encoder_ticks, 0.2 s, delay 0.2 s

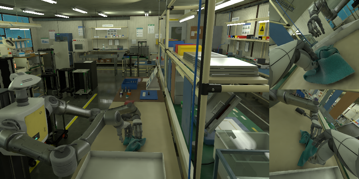R joints 75 39 -58 104 75 -59 14, 660 49 919, 6 10 -99, 42 90 12, 45, tips 14 20 134, 25 81 135, 6 82 135, -11 82 132. L joints 46 41 -16 73 114 -73 -62, 730 200 839, 12 -59 -80, -16 78 -60, 8, tips 16 -38 135, 25 -59 136, 6 -65 135, -11 -58 132. Torso joints 573. Base. Camera 817 -1100 1560, -7 96 -27, 100 7 -1
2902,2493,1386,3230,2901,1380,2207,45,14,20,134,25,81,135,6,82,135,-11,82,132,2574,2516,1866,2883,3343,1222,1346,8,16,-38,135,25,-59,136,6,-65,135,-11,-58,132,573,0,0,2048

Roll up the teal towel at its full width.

2899,2489,1387,3208,2952,1380,2122,45,13,21,134,25,81,135,6,82,135,-11,82,132,2573,2519,1869,2879,3345,1217,1342,0,17,-47,134,24,-51,134,7,-57,135,-11,-51,132,573,0,0,2048
